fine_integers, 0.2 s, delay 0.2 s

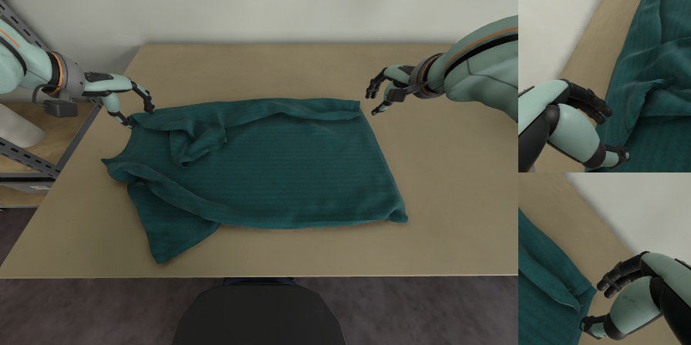R 606 -274 81, 17 0 -99, 99 0 17, 35, tips 12 15 105, 17 63 105, 3 64 105. L 556 268 84, 3 1 -100, -88 48 -2, 40, tips 12 -13 105, 18 -66 106, 4 -66 105. Base. Head 0 40. Camera 257 0 360, 49 0 -87, 0 -100 0
60580,-27351,8132,21328,21317,1820,3548,1229,1533,10456,1749,6329,10499,332,6353,10518,55636,26756,8447,-15907,26736,-18,3998,1218,-1295,10461,1813,-6551,10552,365,-6555,10535,0,0,0,0,6983

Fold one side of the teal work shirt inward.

60571,-27378,8130,21329,21319,1825,3578,1246,1523,10458,1745,6332,10497,337,6355,10534,58010,28327,8244,-18671,25199,52,4050,1193,-1249,10419,1811,-6558,10549,297,-6610,10520,0,1,-1,-6,6982
